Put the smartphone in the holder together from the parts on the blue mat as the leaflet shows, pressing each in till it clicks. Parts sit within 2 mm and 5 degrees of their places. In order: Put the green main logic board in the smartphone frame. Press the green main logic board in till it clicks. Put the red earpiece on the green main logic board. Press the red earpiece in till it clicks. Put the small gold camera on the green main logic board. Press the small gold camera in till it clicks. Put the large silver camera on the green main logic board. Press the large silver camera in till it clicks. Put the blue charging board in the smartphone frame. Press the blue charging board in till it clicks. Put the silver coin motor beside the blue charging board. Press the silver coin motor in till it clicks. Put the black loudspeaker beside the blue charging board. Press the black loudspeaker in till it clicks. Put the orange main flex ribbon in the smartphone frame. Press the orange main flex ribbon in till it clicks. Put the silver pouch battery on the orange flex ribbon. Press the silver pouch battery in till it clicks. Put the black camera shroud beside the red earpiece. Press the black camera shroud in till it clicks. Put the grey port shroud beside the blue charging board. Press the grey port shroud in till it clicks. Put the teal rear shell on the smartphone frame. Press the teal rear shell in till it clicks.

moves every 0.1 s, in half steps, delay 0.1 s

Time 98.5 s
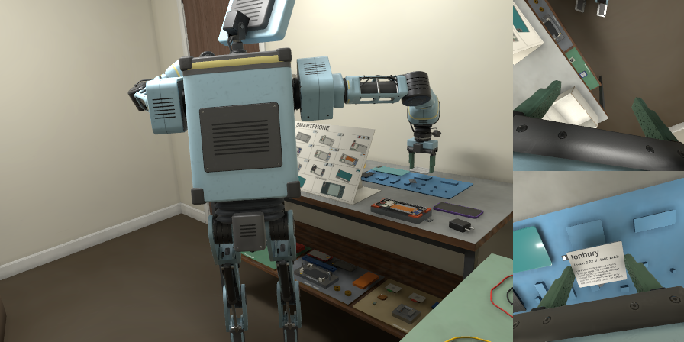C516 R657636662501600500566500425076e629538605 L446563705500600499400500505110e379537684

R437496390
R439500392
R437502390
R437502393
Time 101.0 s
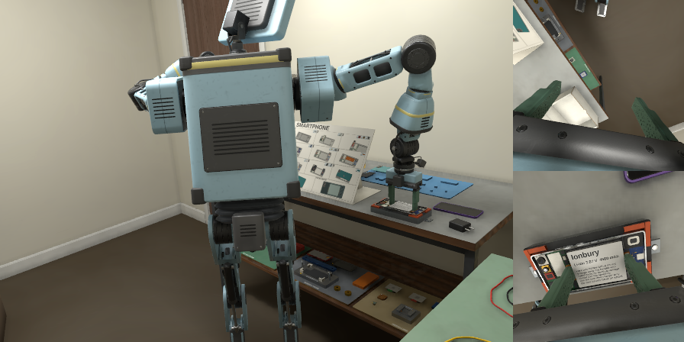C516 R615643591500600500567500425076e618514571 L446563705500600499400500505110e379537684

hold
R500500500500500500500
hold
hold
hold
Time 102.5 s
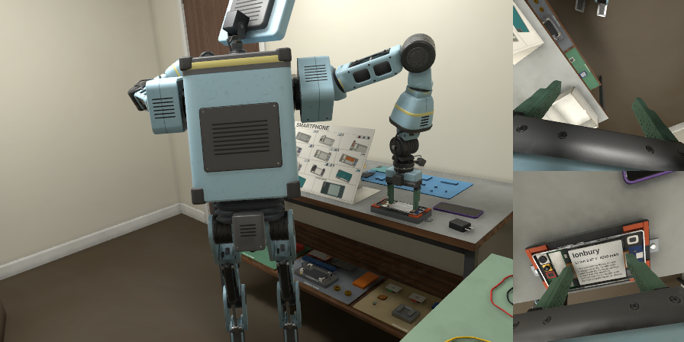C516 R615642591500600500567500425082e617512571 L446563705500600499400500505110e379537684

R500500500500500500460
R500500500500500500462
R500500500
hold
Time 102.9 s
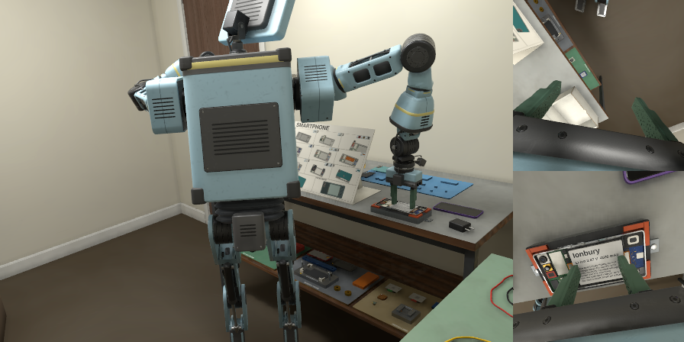C516 R615642591500600500567500425044e617512572 L446563705500600499400500505110e379537684

hold
hold
R500504500
R500510500
R500512500
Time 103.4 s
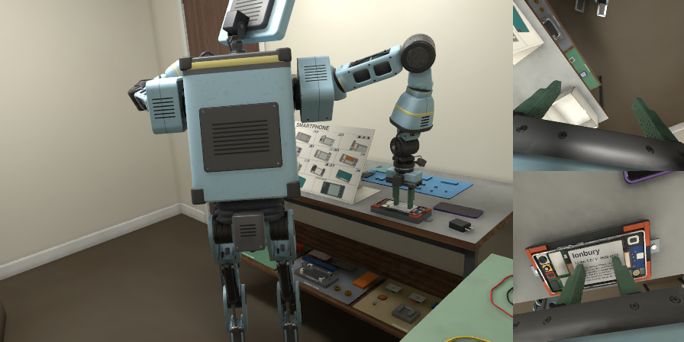C516 R615642591500600500567500425042e618513571 L446563705500600499400500505110e379537684

R500514500
R500516500
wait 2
R500518500
R500520500
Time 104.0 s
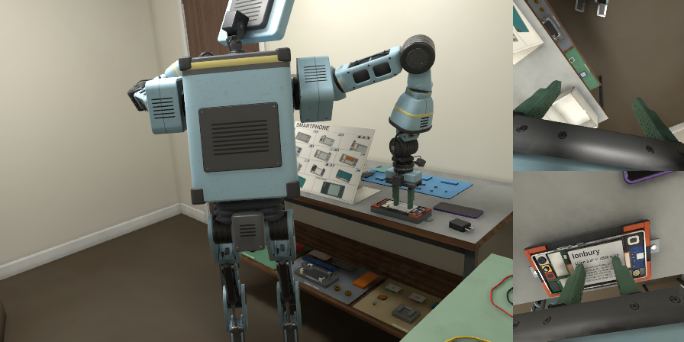C516 R615642591501600499567499425042e617514571 L446563705500600499400500505110e379537684

hold
hold
R500520500
hold
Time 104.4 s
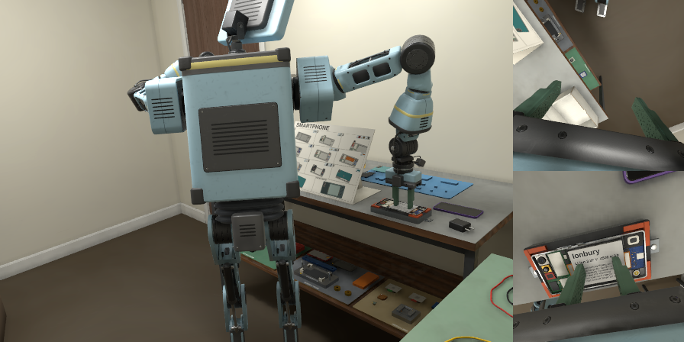C516 R615643591501600499567499425042e617514570 L446563705500600499400500505110e379537684

hold
hold
R500500500
R503482505501500501514
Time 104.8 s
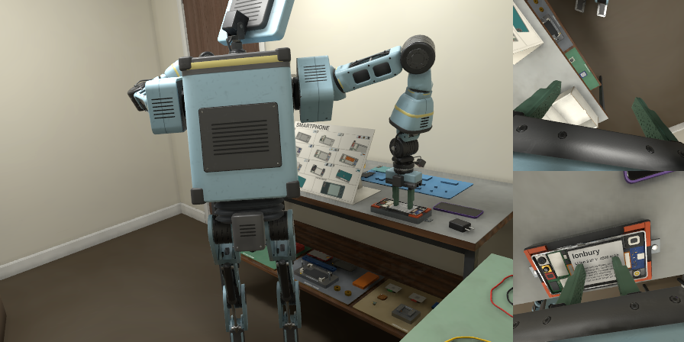C516 R615643591500600500567500426042e618513571 L446563705500600499400500505110e379537684

R517468529
R530464556
R543476584
R553490600
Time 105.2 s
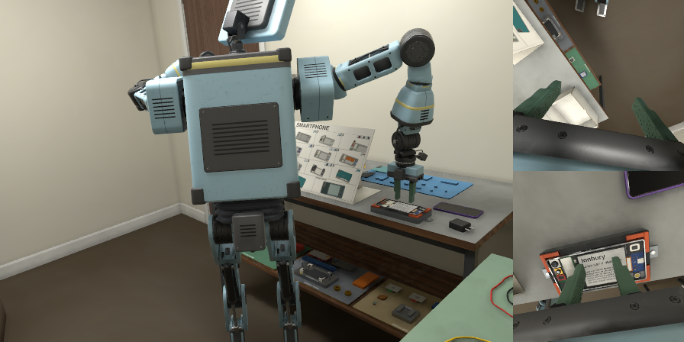C516 R619636599500600500567500425049e619507583 L446563705500600499400500505110e379536684

R557498607
R557498607
R553498609501502499500
R548498612
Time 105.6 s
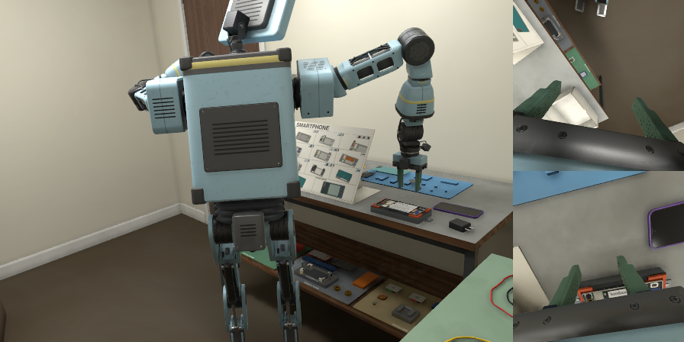C516 R631636622500600500567500426056e624511593 L446563705499600499400500505110e379536684

R538500614
R527500617
R510500618500502500500
R494498618
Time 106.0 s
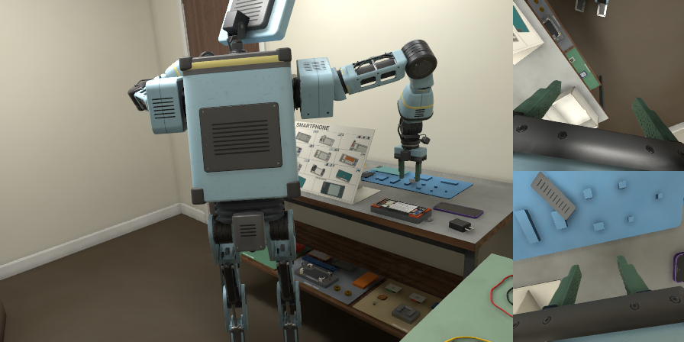C516 R639636647500600500566500425056e628524599 L446563705500600499400500505110e379537684

R475498615
R457500612
R442500607
R434500602500500500500
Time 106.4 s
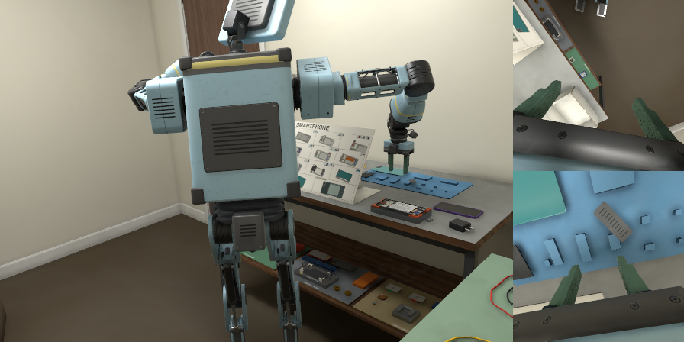C516 R632636671500600500566500425056e629542608 L446563705499600499400500505110e379537684

R429502598e488580559
R427508593
R435514584
R446522570
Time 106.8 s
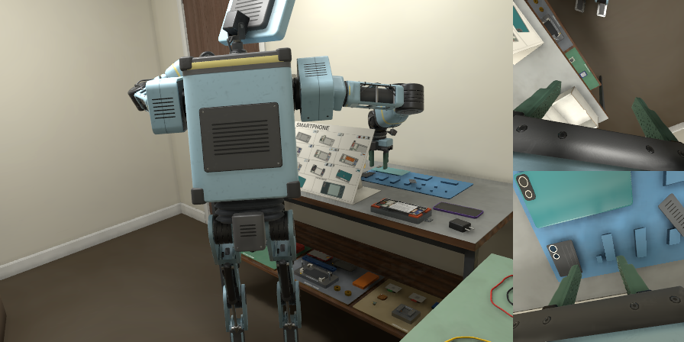C516 R617637692500600500566500425056e625559622 L446563705499600499400500505110e379537684

R466524542
R485522516
R497512503
hold
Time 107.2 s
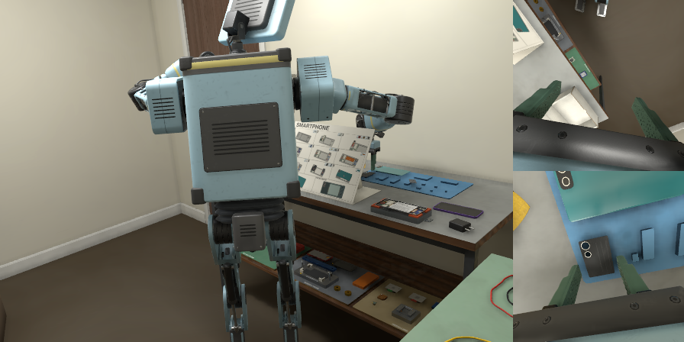C516 R611641700500600500566499425056e622565628 L446563705500600499400500505110e379537684

hold
hold
R500512500
R501524501
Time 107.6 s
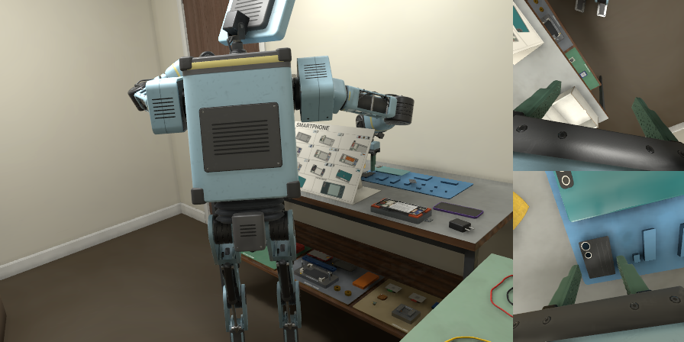C516 R611642700500600500566500425056e622565628 L446563705500600499400500505110e379537684

R501526501
R500520500
R500514500500502500500
R500508500
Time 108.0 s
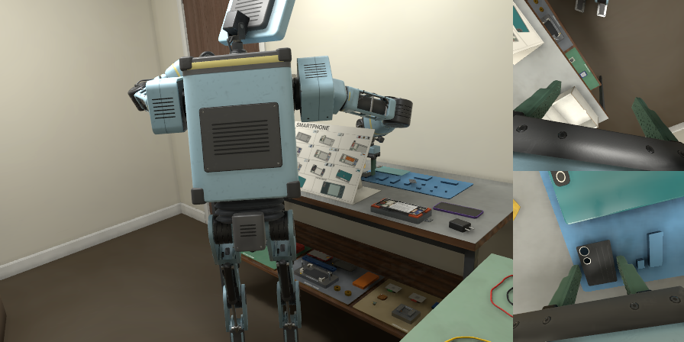C516 R611647700500600500565500424056e621567628 L446563705500600499400500505110e379537684

R500504500
hold
R500502500
R500500500500500500488
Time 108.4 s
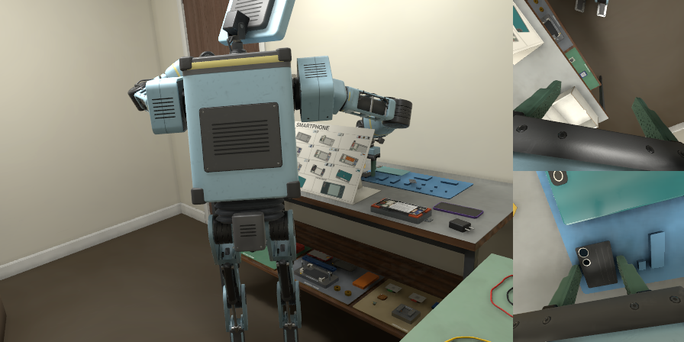C516 R611648700500600500565500424056e621567628 L446563705500600499400500505110e379537684

hold
R500500500
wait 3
R500488500
R503472497
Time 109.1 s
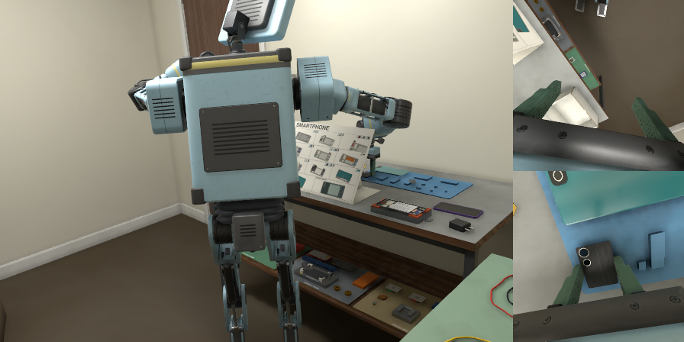C516 R611647700500600500565500424048e621567628 L446563705500600499400500505110e379537684

R517454483
R536448463
R559458437
R576476418
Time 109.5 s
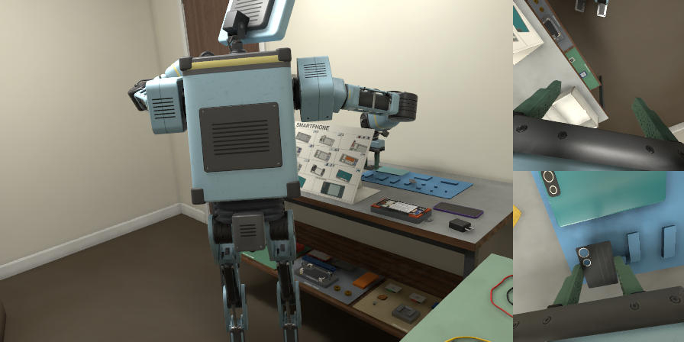C516 R619637693501600500565500424048e626557620 L446563705500600499400500505110e379537684

R585490410
R585498410
R581500406500498500500
R575500401
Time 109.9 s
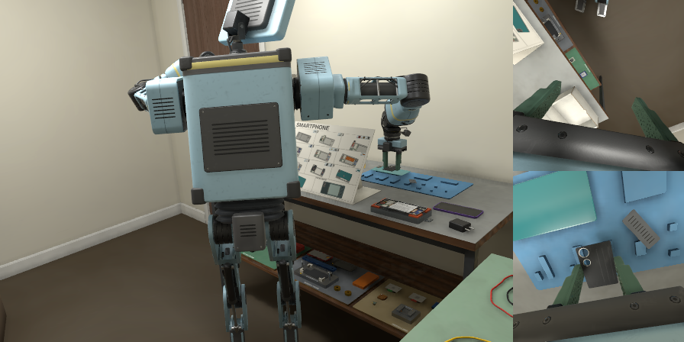C516 R636636673500600500566500425048e629541607 L446563705500600499400500505110e379537684

R558500393
R536500385e492424458
R502500381e488426460
R473500383500500500500e484428464
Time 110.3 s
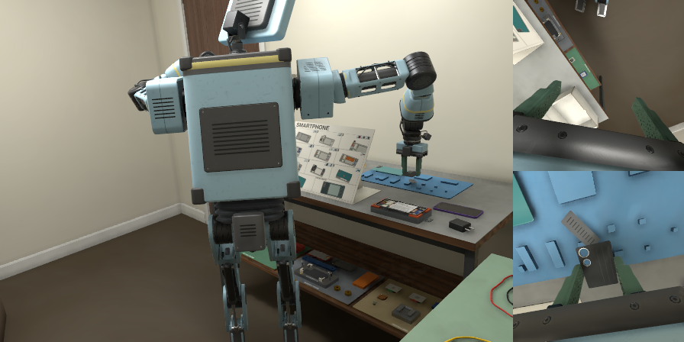C516 R644636648500600500566500425048e628524599 L446563705500600499400500505110e379537684

R448502390
R429502399
R415500409500498500500
R409500413e484466475
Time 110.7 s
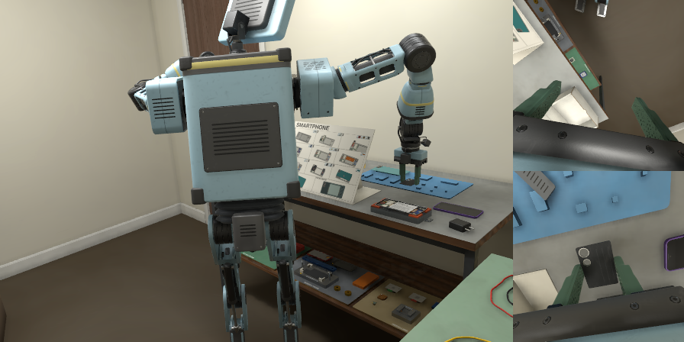C516 R630636626500600500566500425048e624511595 L446563705500600499400500505110e379537684

R407502418e487488451
R412504422499500501500e488502438
R419510425e490512443
R428516436
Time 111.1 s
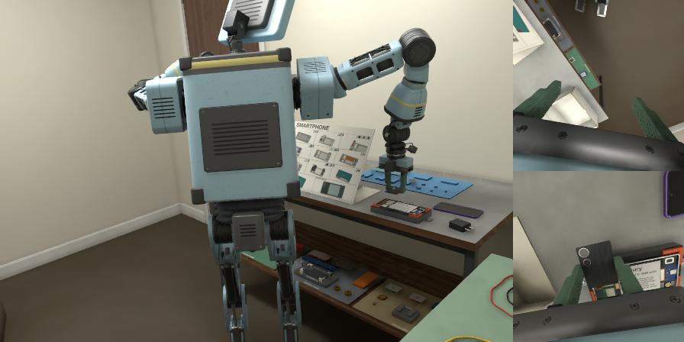C516 R611637609500600500566500425048e621510583 L446563705500600499400500505110e379537684

R452516457
R476516479
hold
hold
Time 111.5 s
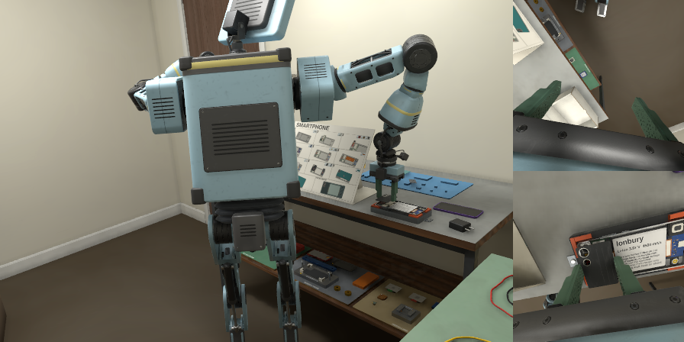C516 R604640603500600500566500425048e621514578 L446563705500600499400500505110e379537684

R501500499
hold
hold
R501502499
R501506499
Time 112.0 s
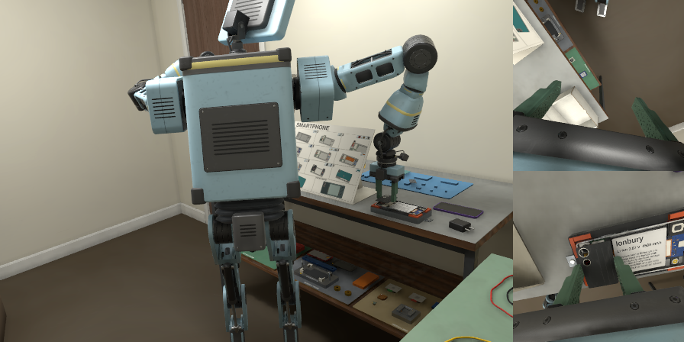C516 R604640603500600500566500425048e621514578 L446563705500600499400500505110e379536684

R500510500
R500512500
R501510501
R501506501
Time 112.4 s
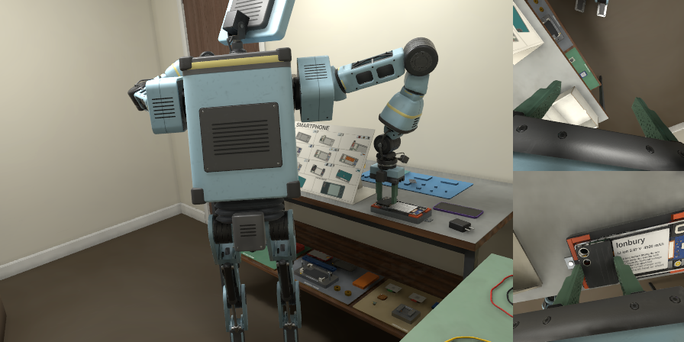C516 R604642603500600500566500425048e621516578 L446563705500600499400500505110e379536684

R500504500
hold
hold
R500502500500500500510
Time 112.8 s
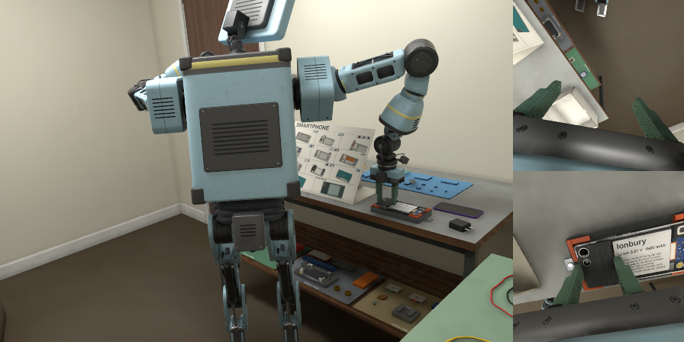C516 R604642603500600500566500425048e622517578 L446563705500600499400500505110e379536684

R500502500500500500506
R500500500
R500498500
R500496500
